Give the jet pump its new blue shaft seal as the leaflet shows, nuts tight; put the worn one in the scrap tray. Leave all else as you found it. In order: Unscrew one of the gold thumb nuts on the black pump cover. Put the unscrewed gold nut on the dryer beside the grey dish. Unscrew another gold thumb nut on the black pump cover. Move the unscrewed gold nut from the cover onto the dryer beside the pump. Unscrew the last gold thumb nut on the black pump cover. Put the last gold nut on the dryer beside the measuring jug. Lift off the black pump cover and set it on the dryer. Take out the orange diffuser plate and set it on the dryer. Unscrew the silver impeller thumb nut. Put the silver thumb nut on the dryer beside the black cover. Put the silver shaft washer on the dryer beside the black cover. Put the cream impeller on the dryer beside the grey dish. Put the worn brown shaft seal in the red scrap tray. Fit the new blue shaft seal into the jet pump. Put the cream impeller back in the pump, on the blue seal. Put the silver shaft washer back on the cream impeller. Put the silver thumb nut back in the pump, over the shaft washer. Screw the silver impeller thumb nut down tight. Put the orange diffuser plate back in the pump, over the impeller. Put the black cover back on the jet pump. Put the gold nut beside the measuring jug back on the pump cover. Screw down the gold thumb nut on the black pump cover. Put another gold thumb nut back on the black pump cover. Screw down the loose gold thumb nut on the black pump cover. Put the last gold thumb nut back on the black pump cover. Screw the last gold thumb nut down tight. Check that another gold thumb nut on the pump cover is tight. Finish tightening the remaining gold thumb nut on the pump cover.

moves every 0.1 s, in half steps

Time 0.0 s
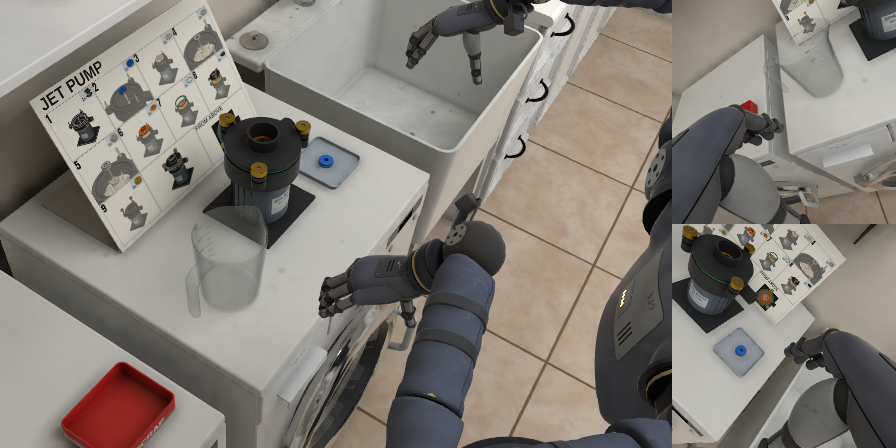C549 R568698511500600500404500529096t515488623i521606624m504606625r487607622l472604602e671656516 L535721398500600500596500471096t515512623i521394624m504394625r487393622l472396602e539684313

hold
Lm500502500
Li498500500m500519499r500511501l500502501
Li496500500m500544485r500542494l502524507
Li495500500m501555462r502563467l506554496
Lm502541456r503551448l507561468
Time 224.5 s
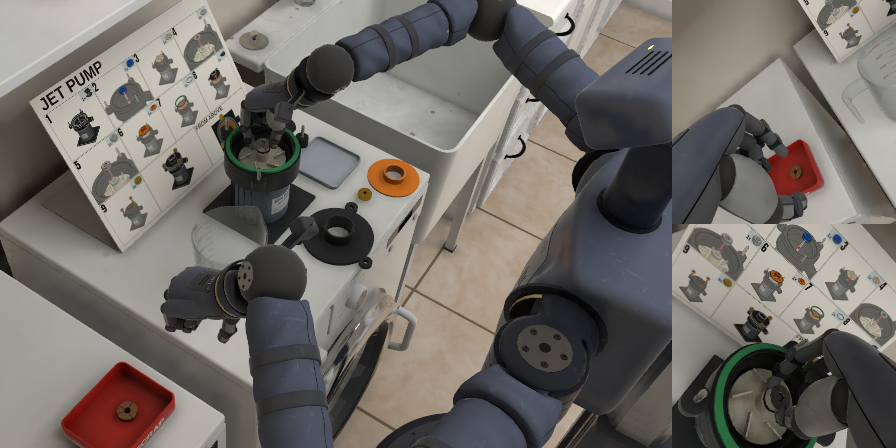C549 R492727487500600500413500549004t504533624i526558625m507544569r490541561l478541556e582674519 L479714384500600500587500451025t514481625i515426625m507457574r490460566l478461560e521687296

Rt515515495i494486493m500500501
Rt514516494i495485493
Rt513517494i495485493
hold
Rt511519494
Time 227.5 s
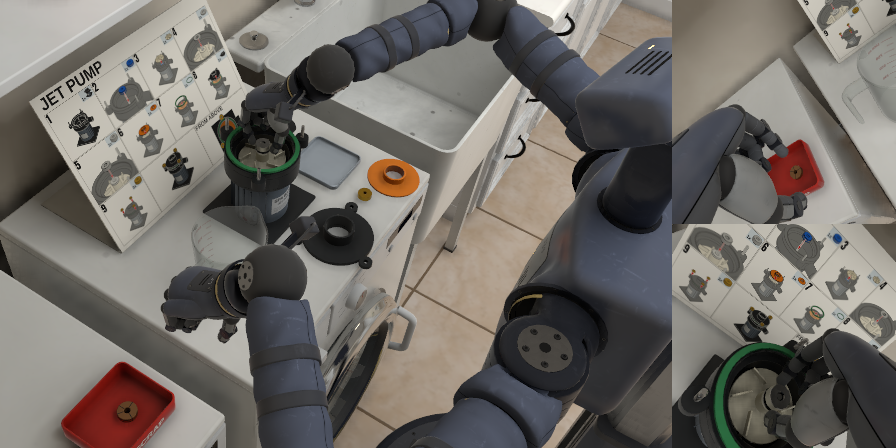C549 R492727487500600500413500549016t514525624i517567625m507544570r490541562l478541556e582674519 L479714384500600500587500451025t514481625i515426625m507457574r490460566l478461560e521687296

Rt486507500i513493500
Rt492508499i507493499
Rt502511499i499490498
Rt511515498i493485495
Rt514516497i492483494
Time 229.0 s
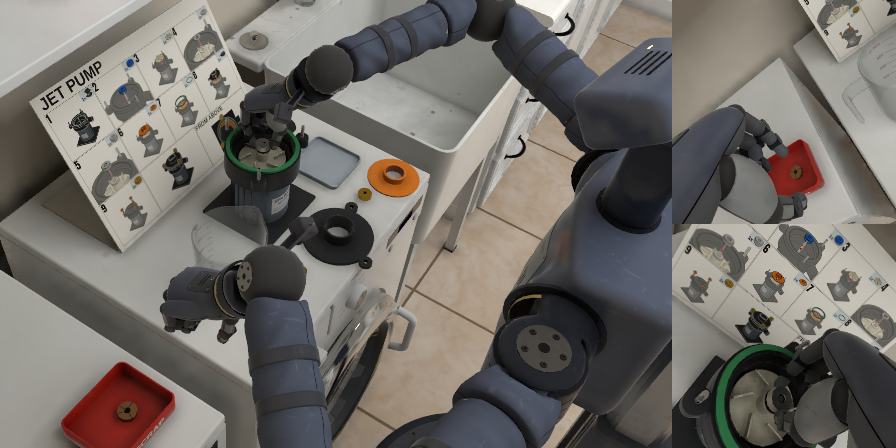C549 R491727487500600500412500548007t505530623i518561625m507544570r490541562l478541556e582674519 L479714384500600500587500451025t514481625i515426625m507457574r490460566l478461560e521687296

Rt510494501i497506500
Rt508495500i499506500
Rt499498500i505502500
Rt490502500i511498500
Rt486506500i513494500
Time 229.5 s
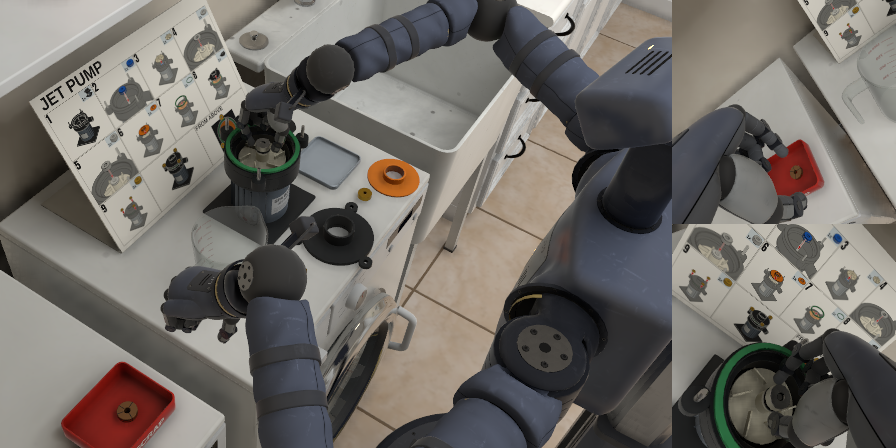C549 R492727487500600500413500549014t507526624i524566625m507544570r490541562l478541556e582674519 L479714384500600500587500451025t514481625i515426625m507457574r490460566l478461560e521687296

Rt489508500i509492500
Rt498510500i502491499
Rt508514499i495487497
Rt513516497i492484494
Rt515511498i493487495
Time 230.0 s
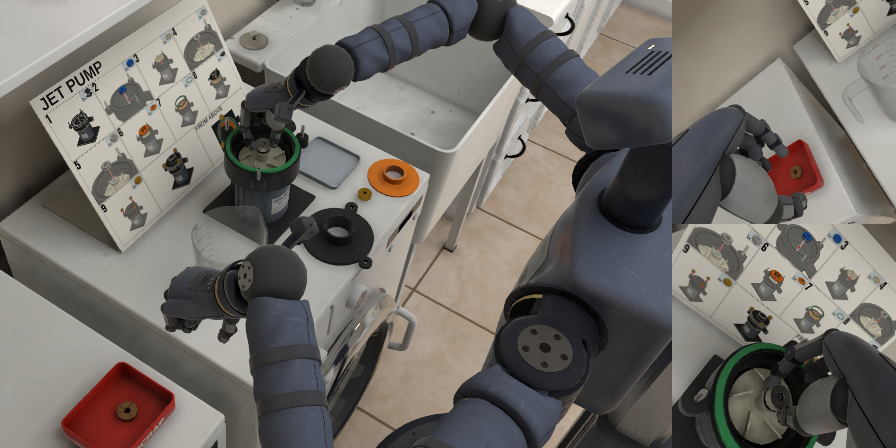C549 R492727487500600500413500549002t502534624i528558625m507544570r490541562l478541556e582674519 L479714384500600500587500451025t514481625i515426625m507457574r490460566l478461560e521687296

Rt515511498
Rt515512497i494487494
Rt514513496i493486494
Rt514514495i493486493
Rt515515495
Rt515517494i496485493
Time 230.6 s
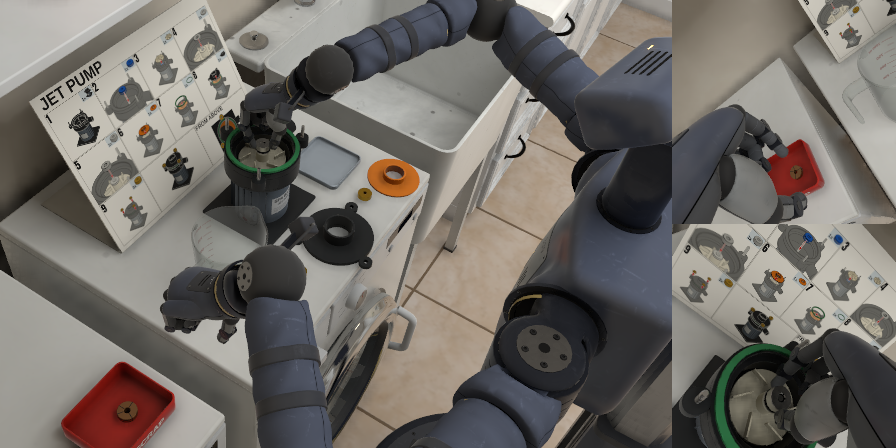C549 R491727487500600500413500549006t505531624i521560625m507544570r490541562l478541556e582674519 L479714384500600500587500451025t514481625i515426625m507457574r490460566l478461560e521687296

hold
Rt515518494i498484494
Rt510498501i497502500
Rt510495501i498505500
Rt509495500i499506500
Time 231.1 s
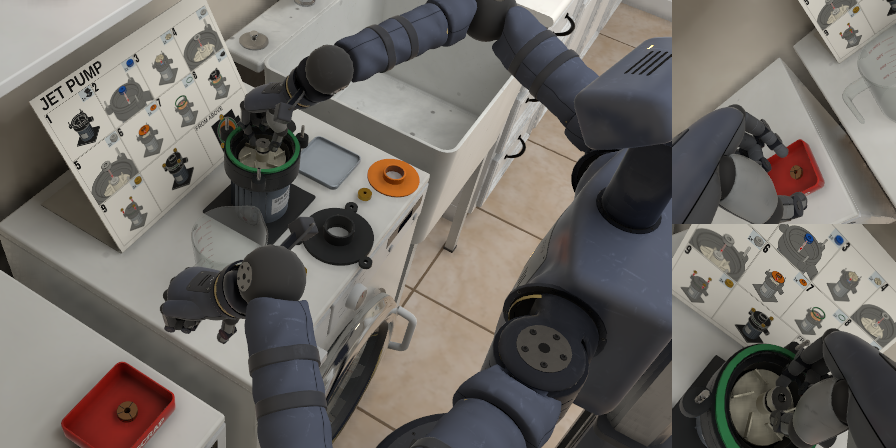C549 R492727487500600500413500548013t511527624i516565625m507544570r490541562l478541556e582674519 L479714384500600500587500451025t514481625i515426625m507457574r490460566l478461560e521687296

Rt501498500i503503500
Rt492500500i508499500
Rt486504500i512495500
Rt487507500i512493500
Rt494509499i506492499
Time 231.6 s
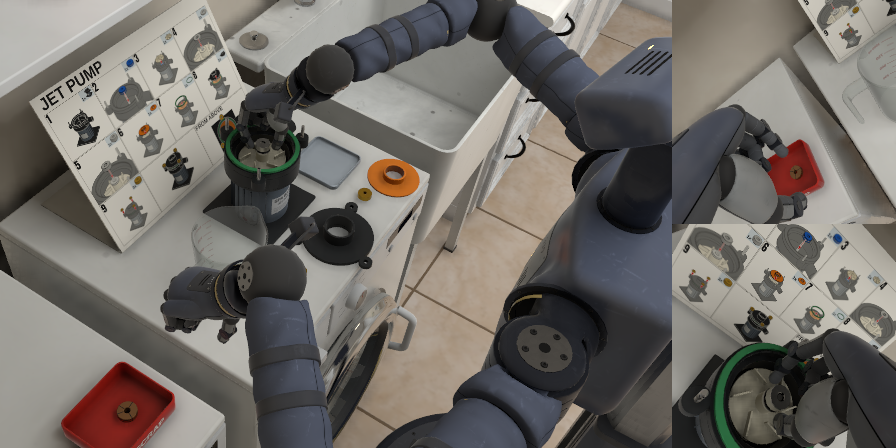C549 R492727487500600500413500549011t502528624i528563625m507544570r490541562l478541556e582674519 L479714384500600500587500451025t514481625i515426625m507457574r490460566l478461560e521687296

Rt504512499i498489497
Rt512516498i492484495
Rt513516497i491484494
Rt515511498i493487495
Rt515512498i494487495
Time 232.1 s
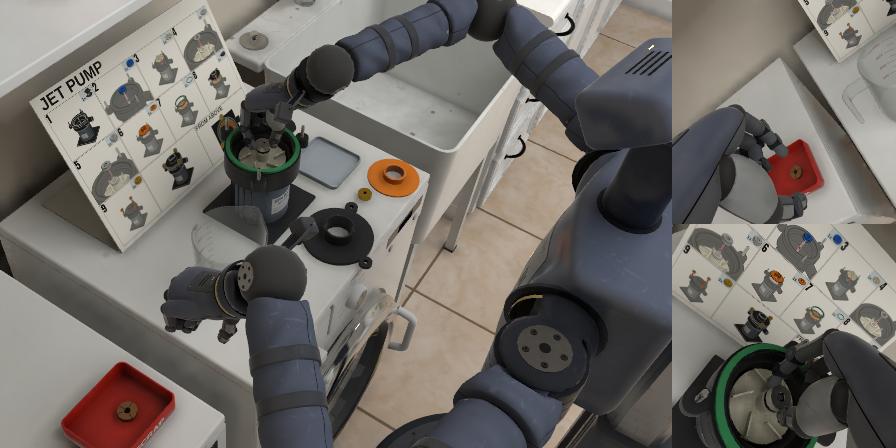C549 R492727487500600500413500549003t502533624i526558625m507544570r490541562l478541556e582674519 L479714384500600500587500451025t514481625i515426625m507457574r490460566l478461560e521687296

Rt515513497i495487494
Rt515514496
Rt515515495i494486493
Rt515516494
Ri495485493
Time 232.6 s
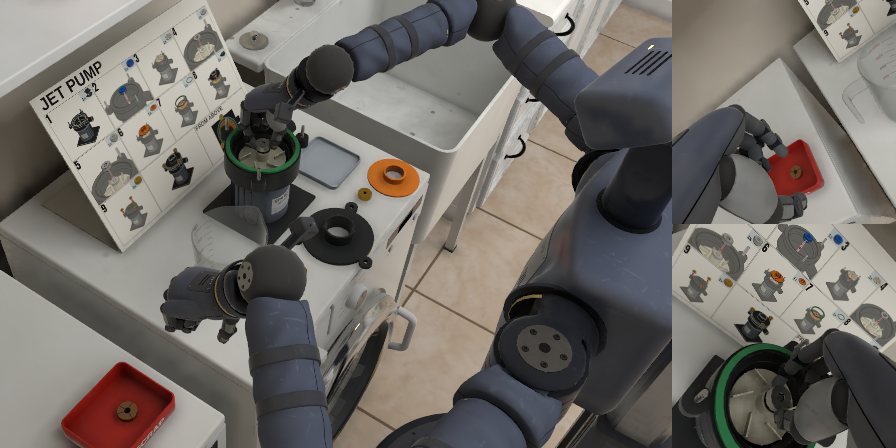C549 R492727487500600500413500549006t505532624i521560625m507544570r490541562l478541556e582674519 L479714384500600500587500451025t514481625i515426625m507457574r490460566l478461560e521687296

Rt515517494i497484494
hold
Rt510496501i498503500
Rt510494501i499506500
Rt506495500i501505500
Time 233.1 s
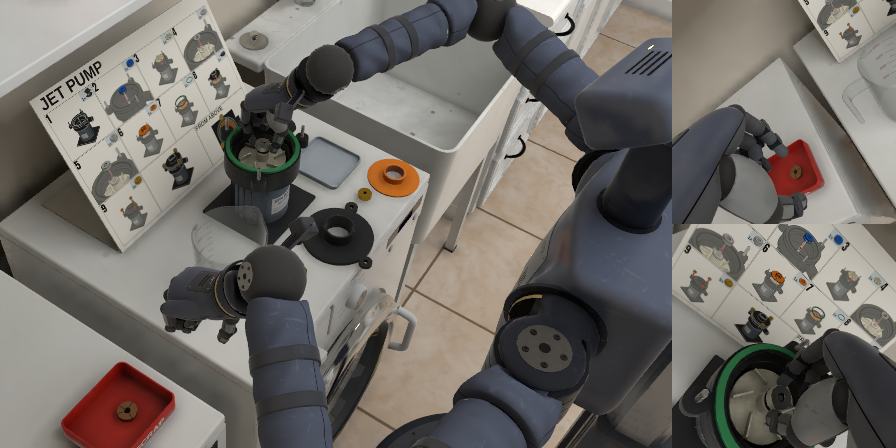C549 R492727487500600500413500549015t514526624i516566625m507544570r490541562l478541556e582674519 L479714384500600500587500451025t514481625i515426625m507457574r490460566l478461560e521687296

Rt496499500i506501500
Rt488503500i511497500
Rt486507500i513494500
Rt491508500i509493500
Rt500511499i501490498
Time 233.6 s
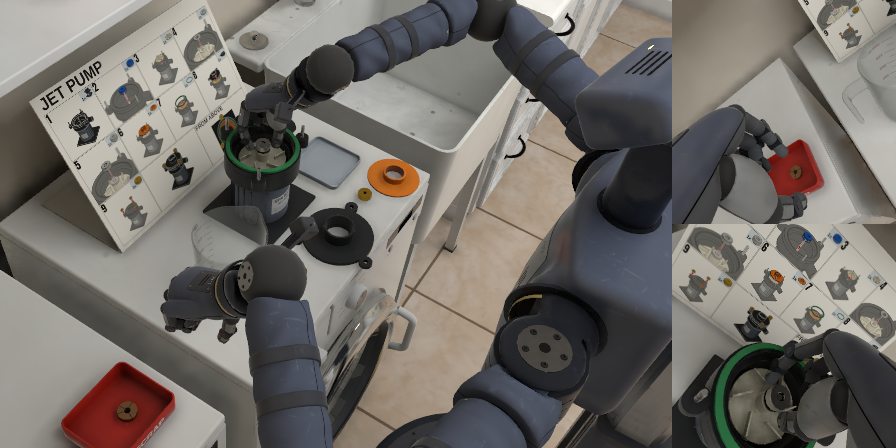C549 R492727487500600500413500549008t500530624i530562625m507544570r490541562l478541556e582674519 L479714384500600500587500451025t514481625i515426625m507457574r490460566l478461560e521687296

Rt509514498i493486496
Rt513517497i491483494
Rt515511499i493487496
Rt515512498i494487495
Rt515512497
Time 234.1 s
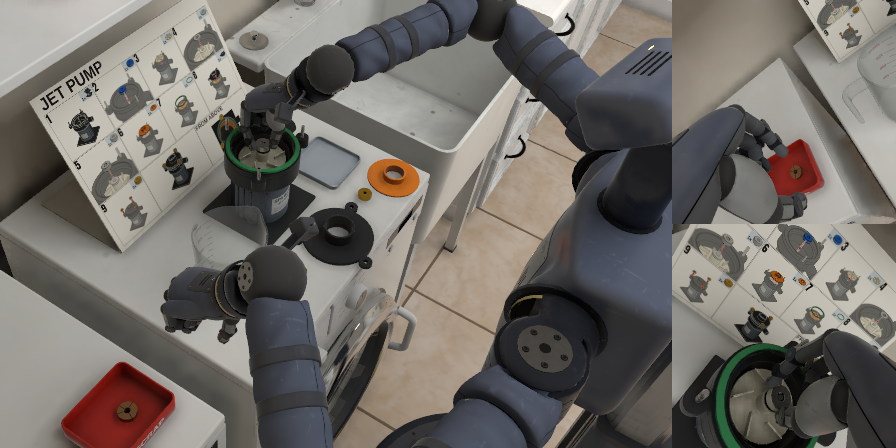C549 R492727487500600500413500549004t504533625i527558625m507544570r490541562l478541556e582674519 L479714384500600500587500451025t514481625i515426625m507457574r490460566l478461560e521687296

Rt515514496i494487493
Rt515515495i494486493
Rt515516495i494485493
Rt515517494i495485493
Ri495484493
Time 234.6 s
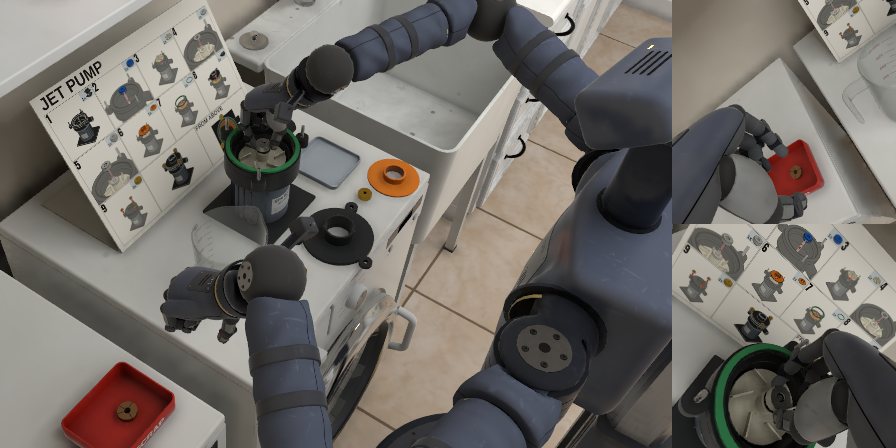C549 R492727487500600500413500549007t506531624i520561625m507544570r490541562l478541556e582674519 L479714384500600500587500451025t514481625i515426625m507457574r490460566l478461560e521687296

hold
Rt509498500i497502500
Rt509495500i499505500
Ri500506500
Rt499498500i504503500
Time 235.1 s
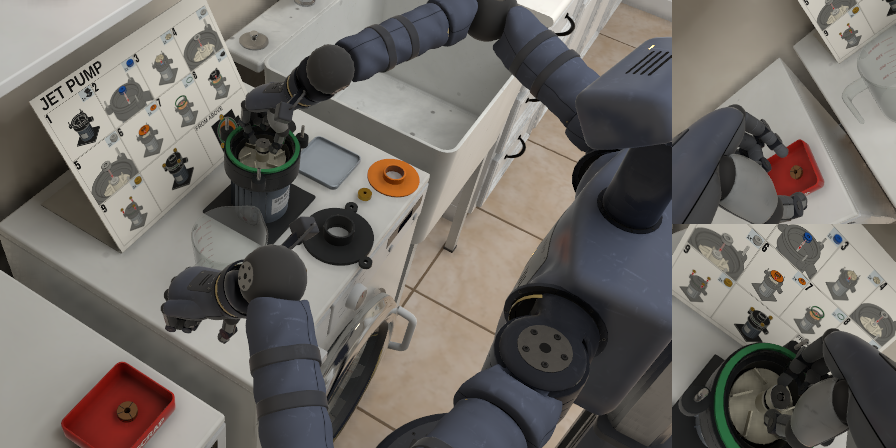C549 R492727487500600500413500549015t514526624i516566625m507544570r490541562l478541556e582674519 L479714384500600500587500451025t514481625i515426625m507457574r490460566l478461560e521687296

Rt490501500i509499500
Rt486505500i513495500
Rt488507500i512493500
Rt496509500i504491499
Rt506513499i496487497
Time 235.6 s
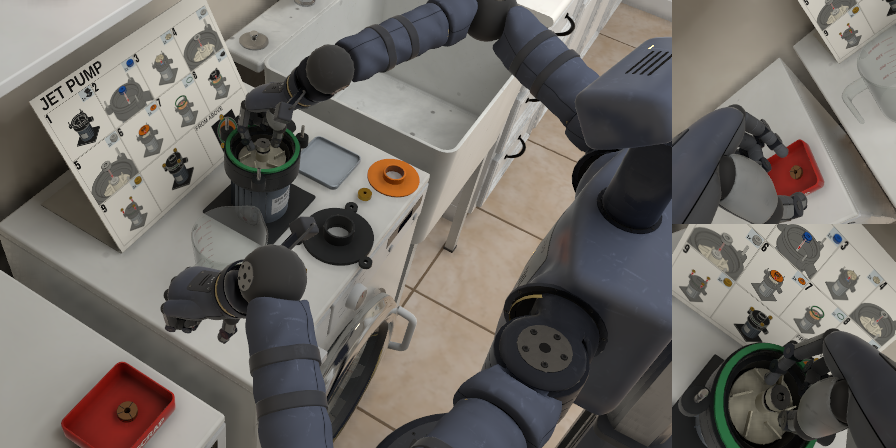C549 R492727487500600500413500549004t500533624i530559625m507544570r490541562l478541556e582674519 L479714384500600500587500451025t514481625i515426625m507457574r490460566l478461560e521687296

Rt512517497i491483494
Rt516512498i493487495
hold
Ri494487495
Rt514513496
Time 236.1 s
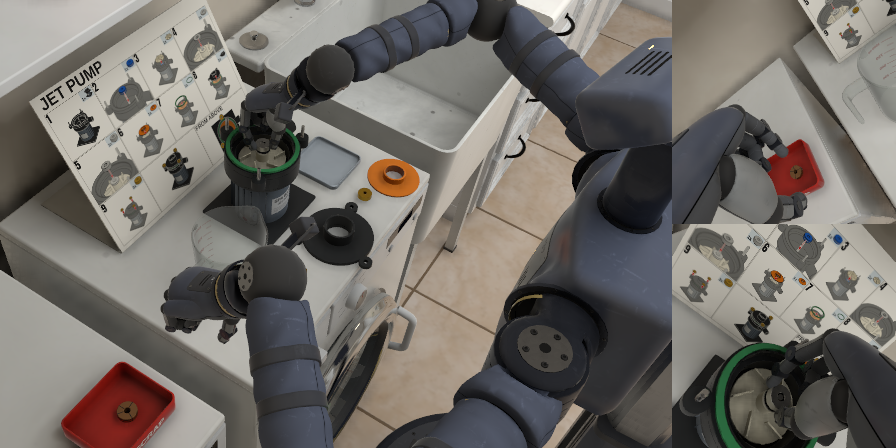C549 R492727487500600500413500549004t505532625i527558625m507544570r490541562l478541556e582674519 L479714384500600500587500451025t514481625i515426625m507457574r490460566l478461560e521687296

Rt514514495i493486493
Rt514515495
Rt514517494i494485493
hold
Rt514518494i497484494
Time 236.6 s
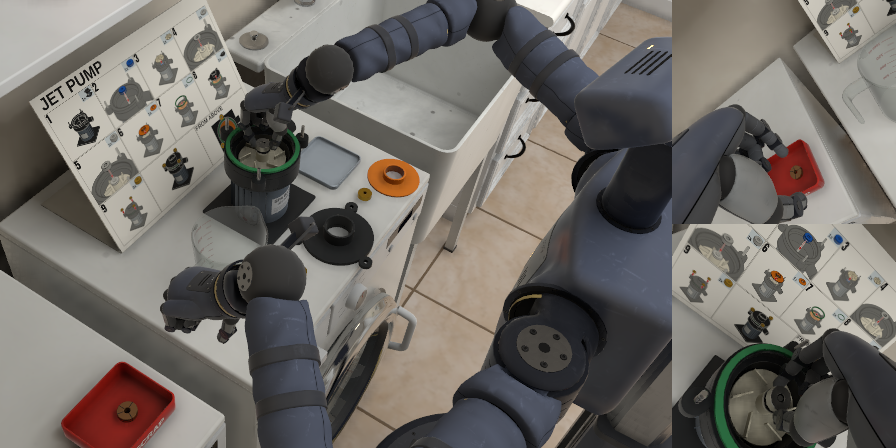C549 R491727487500600500413500549007t506530623i519561625m507544570r490541562l478541556e582674519 L479714384500600500587500451025t514481625i515426625m507457574r490460566l478461560e521687296

Rt509499500i496502500
Rt509496500i497505500
Rt508495501i498506500
Rt502497500i502503500
Rt493500500i507500500
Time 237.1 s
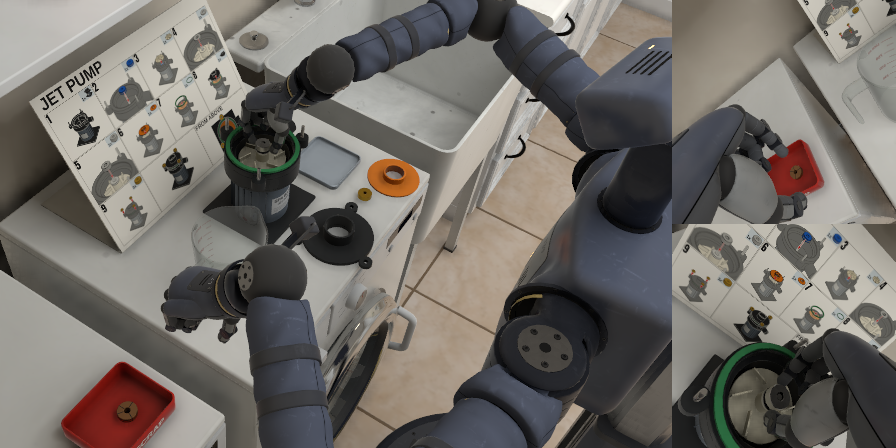C549 R492727487500600500413500549016t514525624i517567625m507544570r490541562l478541556e582674519 L479714384500600500587500451025t514481625i515426625m507457574r490460566l478461560e521687296

Rt487504500i512496500
Rt486507500i512493500
Rt492508500i507492499
Rt502511499i499489498
Rt511515498i493485495
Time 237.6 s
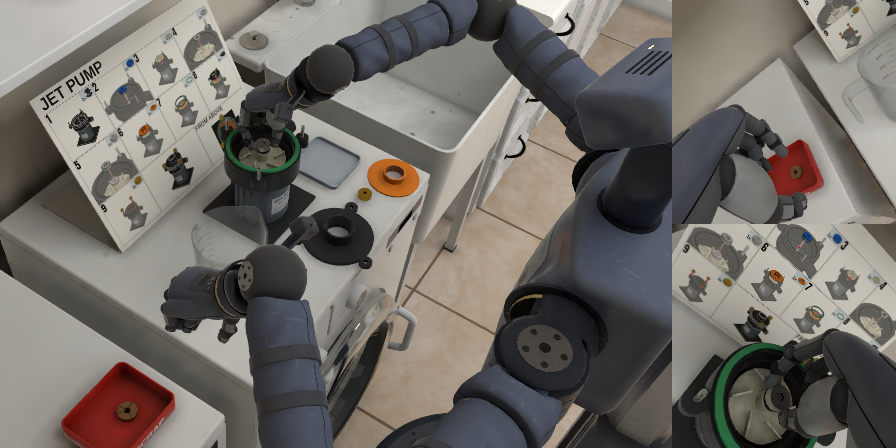C549 R492727487500600500413500549003t500533624i530558625m507544570r490541562l478541556e582674519 L479714384500600500587500451025t514481625i515426625m507457574r490460566l478461560e521687296

Rt514517497i492483494
Rt515511498i493487495
Rt515512498
Rt515512497i493487494
Rt514514496
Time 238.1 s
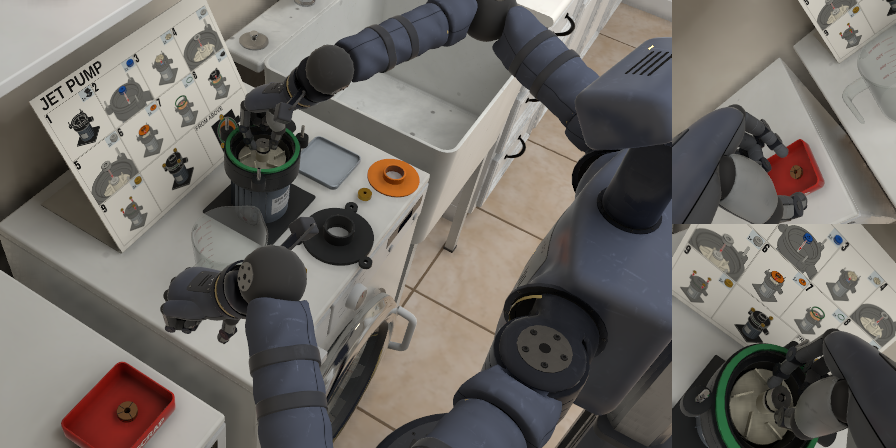C549 R492727487500600500413500549005t505532625i525558625m507544570r490541562l478541556e582674519 L479714384500600500587500451025t514481625i515426625m507457574r490460566l478461560e521687296

Rt515515495i494486493
Rt515516494
Rt514517494i495485493
Rt514518494
hold
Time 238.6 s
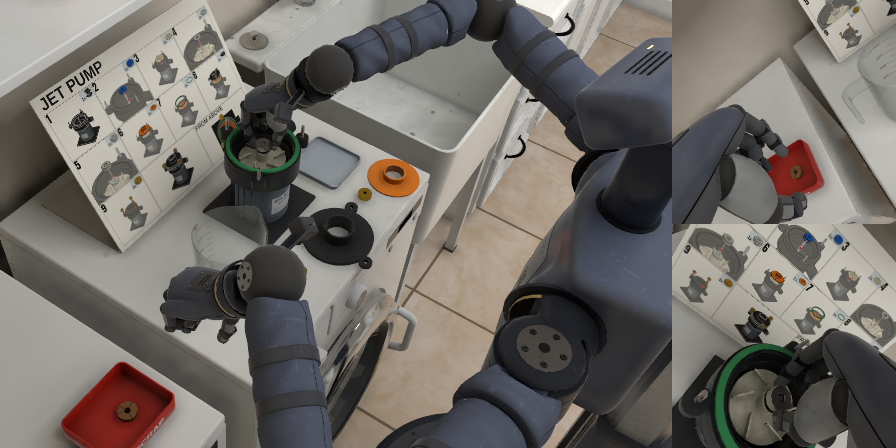C549 R491727487500600500413500549008t507530623i518561625m507544570r490541562l478541556e582674519 L479714384500600500587500451025t514481625i515426625m507457574r490460566l478461560e521687296

Rt509497500i497503500
Rt508494500i497506500
Ri499506500
Rt498498500i505502500
Rt490502500i511498500
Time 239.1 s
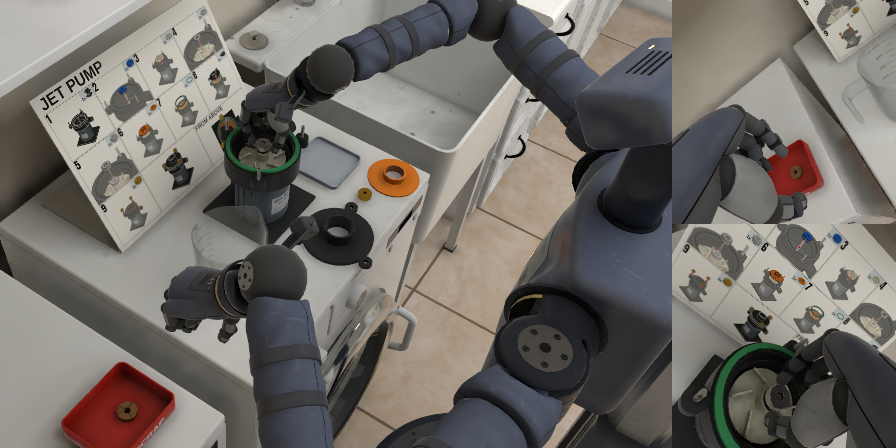C549 R492727487500600500413500549016t512524624i519567625m507544570r490541562l478541556e582674519 L479714384500600500587500451025t514481625i515426625m507457574r490460566l478461560e521687296

Rt486506500i513494500
Rt489508500i510492499
Rt497510500i502491499
Rt508514499i495487497
Rt513517497i491484494
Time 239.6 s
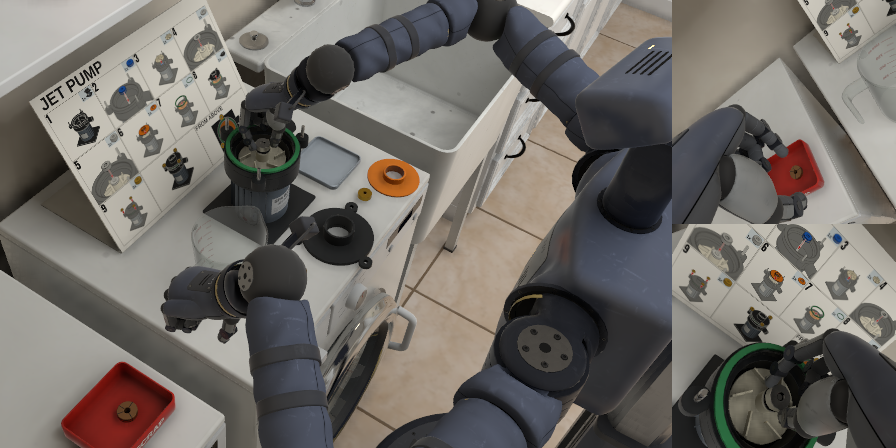C549 R492727487500600500413500549002t501534624i529557625m507544570r490541562l478541556e582674519 L479714384500600500587500451025t514481625i515426625m507457574r490460566l478461560e521687296

Rt516511498i493487495
Rt515511498
Ri494487495
Rt514514496i494487494
Rt514515495i493486493
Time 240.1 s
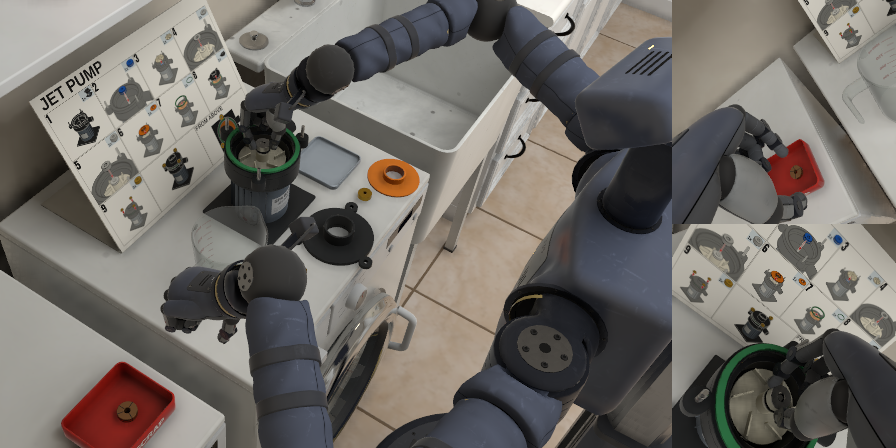C549 R492727487500600500413500549005t505532624i525559625m507544570r490541562l478541556e582674519 L479714384500600500587500451025t514481625i515426625m507457574r490460566l478461560e521687296

hold
Rt515517494i495485493
Ri496484494
hold
Rt508498500i496502500
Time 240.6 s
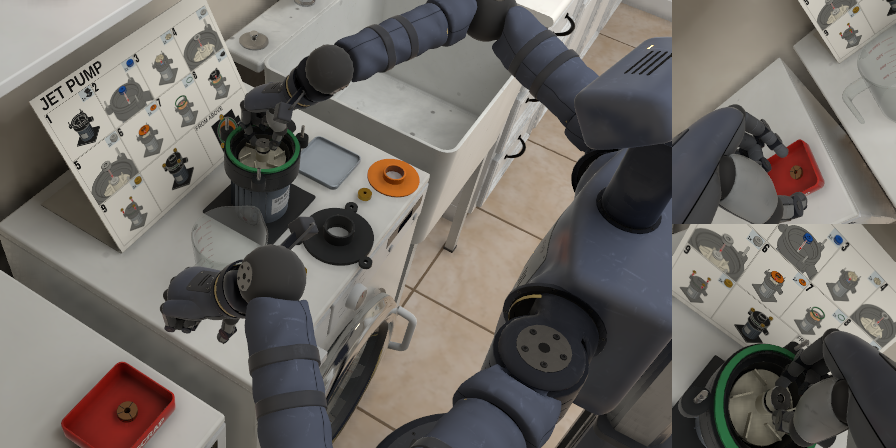C549 R491727487500600500413500548008t507530624i516562625m507544570r490541562l478541556e582674519 L479714384500600500587500451025t514481625i515426625m507457574r490460566l478461560e521687296

Rt508496500i499504500
Rt507495500i499506500
Rt500498500i503503500
Rt492501500i508500500
Rt487505500i513495500
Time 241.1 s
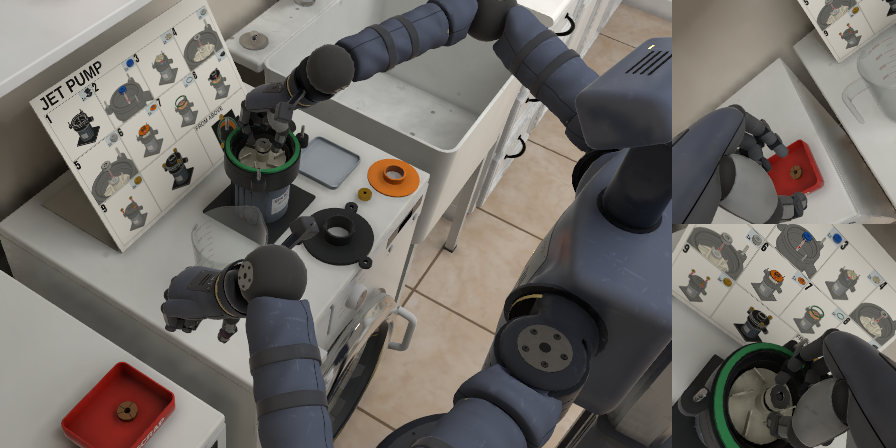C549 R492727487500600500413500549016t511525624i519567625m507544570r490541562l478541556e582674519 L479714384500600500587500451025t514481625i515426625m507457574r490460566l478461560e521687296

Rt487507500i512493500
Rt494508500i506492499
Rt504512499i498489497
Rt512516498i492484495
Rt514516497i492483494
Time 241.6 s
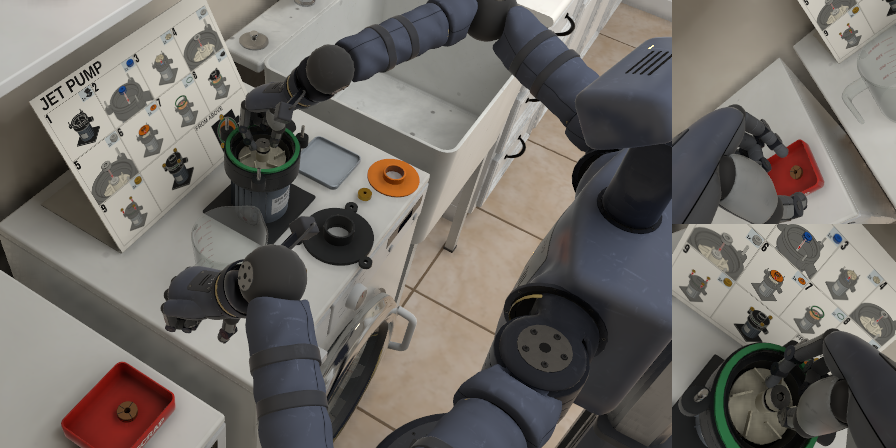C549 R492727487500600500413500549002t501534624i528557625m507544570r490541562l478541556e582674519 L479714384500600500587500451025t514481625i515426625m507457574r490460566l478461560e521687296

Rt515511498i493487495
Rt515512498
Rt515513497i493487494
Rt514514495i494487493
Rt515515495i494486493
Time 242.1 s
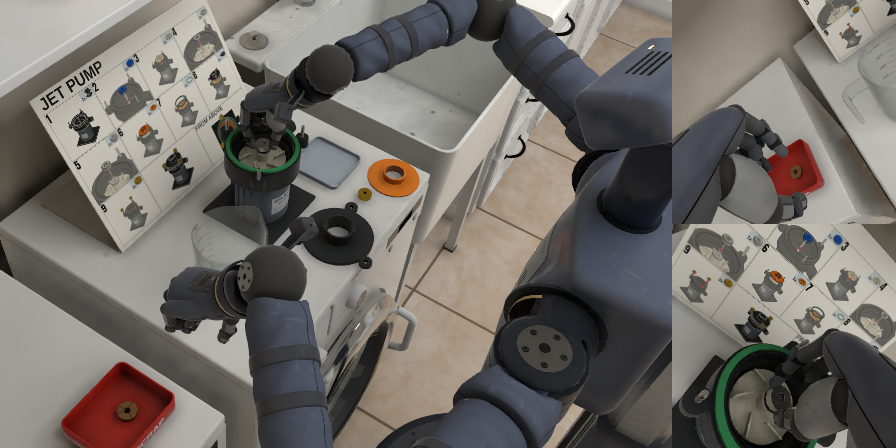C549 R492727487500600500413500549006t505531624i523560625m507544570r490541562l478541556e582674519 L479714384500600500587500451025t514481625i515426625m507457574r490460566l478461560e521687296

Rt515517494
Ri496485494
Rt514518494i498484494
hold
Rt509497500i498503500
Rt508494500i498506500
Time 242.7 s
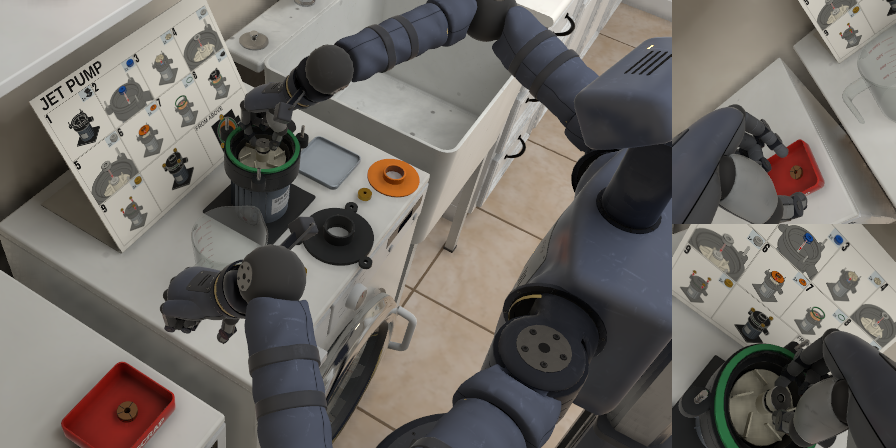C549 R491727487500600500413500548008t507530624i517561625m507544570r490541562l478541556e582674519 L479714384500600500587500451025t514481625i515426625m507457574r490460566l478461560e521687296

Rt506495500i500505500
Rt496499500i506501500
Rt489503500i511497500
Rt486507500i513494500
Rt491508500i509493499
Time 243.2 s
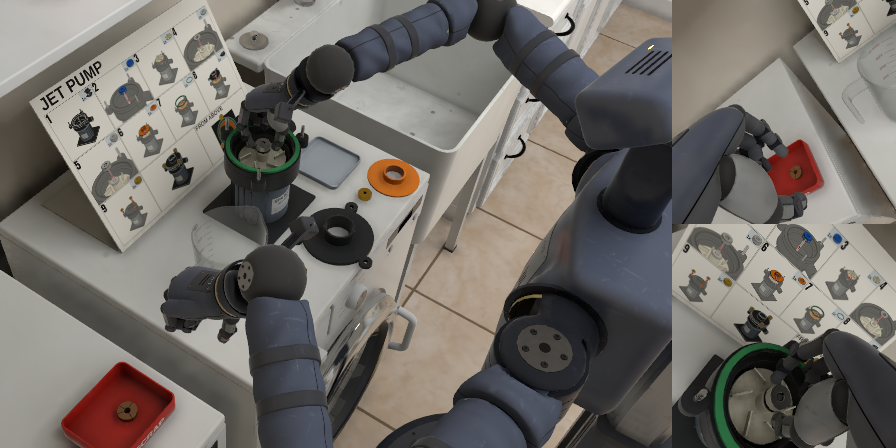C549 R492727487500600500413500549012t504527624i527564625m507544570r490541562l478541556e582674519 L479714384500600500587500451025t514481625i515426625m507457574r490460566l478461560e521687296

Rt500510500i501490498
Rt509514499i494486496
Rt513517497i491483494
Rt515512498i493487495
Ri493488495
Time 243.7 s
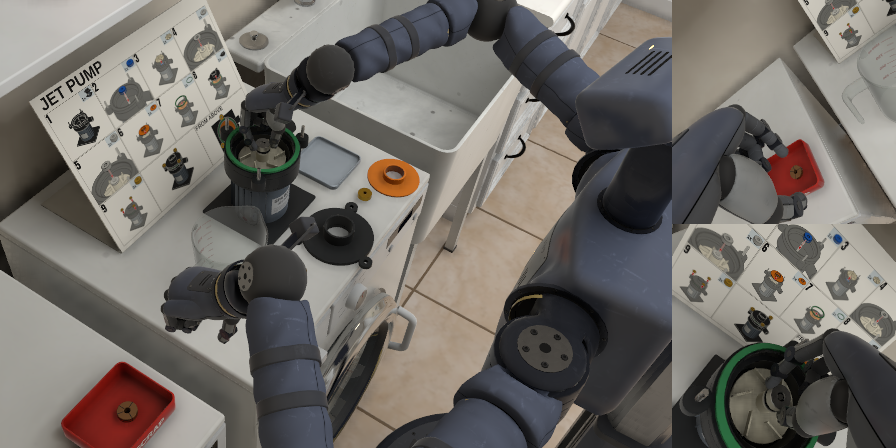C549 R492727487500600500413500549002t503534624i528557625m507544570r490541562l478541556e582674519 L479714384500600500587500451025t514481625i515426625m507457574r490460566l478461560e521687296

Rt515512497
Rt514514496i493487494
Rt514515495
Rt514516494i494487493
Rt515517494
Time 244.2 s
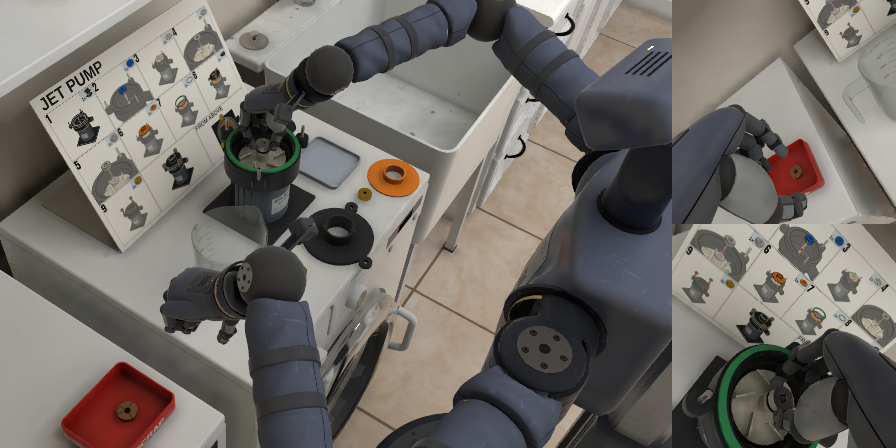C549 R491727486500600500413500548007t506530624i522560625m507544570r490541562l478541556e582674519 L479714384500600500587500451025t514481625i515426625m507457574r490460566l478461560e521687296

Rt514518494
Rt513519494i499484494
Rt507499500i497502500
Rt507496500i497505500
Rt507495500i499505500
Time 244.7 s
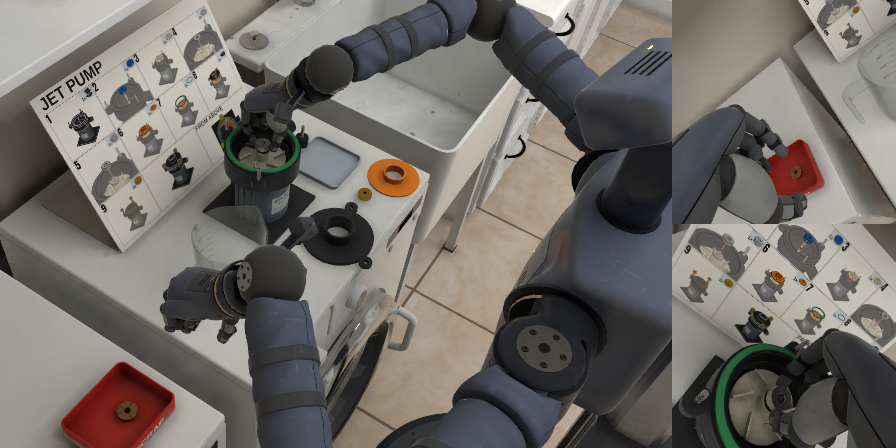C549 R491727487500600500413500548011t510528624i516563625m507544570r490541562l478541556e582674519 L479714384500600500587500451025t514481625i515426625m507457574r490460566l478461560e521687296

Rt499498500i504503500
Rt491501500i510499500
Rt486505500i513495500
Rt488507500i512493500
Rt496509500i504492499
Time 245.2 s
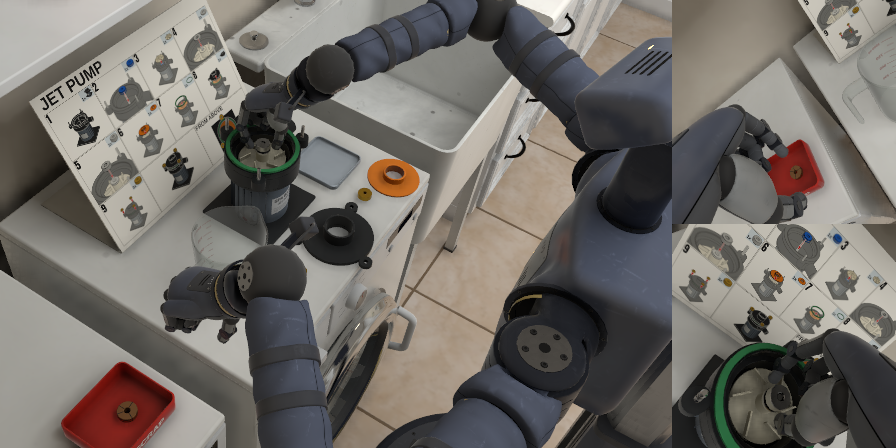C549 R492727487500600500413500549010t501529624i529563625m507544570r490541562l478541556e582674519 L479714384500600500587500451025t514481625i515426625m507457574r490460566l478461560e521687296

Rt506513499i496488497
Rt512517498i491483495
Rt516512499i493486496
Rt515511498i494487495
hold
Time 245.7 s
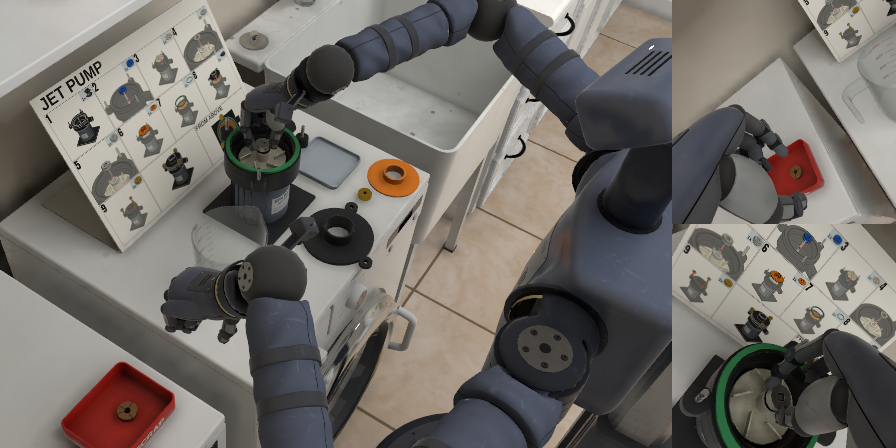C549 R492727487500600500413500549003t504533625i528557625m507544570r490541562l478541556e582674519 L479714384500600500587500451025t514481625i515426625m507457574r490460566l478461560e521687296

Rt513513497i494488494
Rt513514496i493487494
hold
Rt513515495i494486494
Rt514516495i496486494
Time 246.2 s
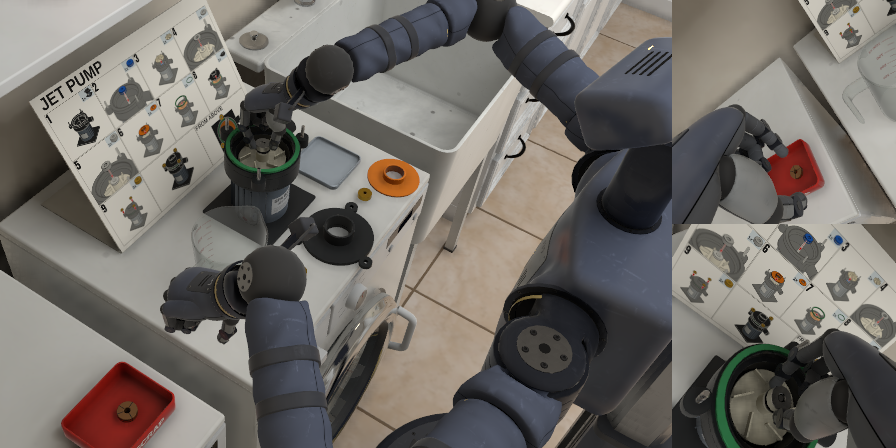C549 R491727487500600500413500549006t506531624i524559625m507544570r490541562l478541556e582674519 L479714384500600500587500451025t514481625i515426625m507457574r490460566l478461560e521687296

hold
Rt509518494i498485493
Rt506511497i498491496
Rt503499500i500502499
Rt502495500i501506500
Rt503495500i500505500
